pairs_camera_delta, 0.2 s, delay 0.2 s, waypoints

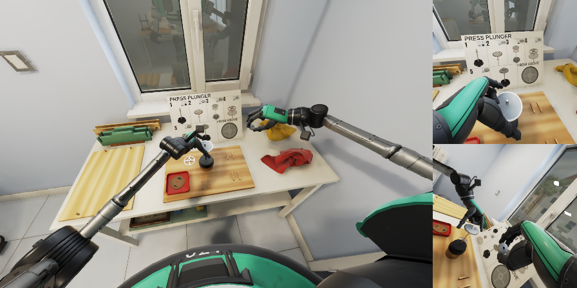R 150 -73 599, -53 38 76, -75 -62 -21, 17, tips 15 30 124, 24 62 125, 7 62 125, -11 43 56, -22 42 51. L -55 10 662, 54 41 73, 32 71 -63, 71, tips 15 12 123, 16 -106 124, 6 -43 74, -10 -40 65, -22 -40 58. Base. Head -9 47. Camera 1435, 0 -67 -74

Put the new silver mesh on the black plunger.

R: position x=+0 y=+0 z=+0 rotation rx=+0.0 ry=+0.0 rz=-0.2 grip=-14 thumb thumb_x=+1 thumb_y=+12 thumb_z=-3 index index_x=-1 index_y=-5 index_z=-1 middle middle_x=+0 middle_y=-5 middle_z=-2 ring ring_x=+0 ring_y=+0 ring_z=+0 little little_x=+0 little_y=+0 little_z=+0 | L: position x=+0 y=-16 z=-18 grip=-25 thumb thumb_x=+0 thumb_y=-17 thumb_z=-2 index index_x=+0 index_y=+19 index_z=-4 middle middle_x=+0 middle_y=+0 middle_z=+0 ring ring_x=+0 ring_y=+0 ring_z=+0 little little_x=+1 little_y=+0 little_z=+1 | base forward=+0 left=+0 turn_left=+0.0 | head pan=+0.8 tilt=-0.3
